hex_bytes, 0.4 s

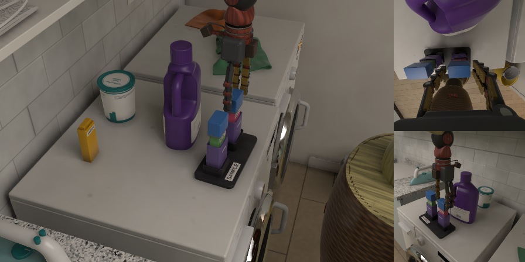R 97 662 976, 0 100 0, 41 0 91, 74. Camera 835, 0 62 78, 100 0 0

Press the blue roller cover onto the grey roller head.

7A87ED573800800800657
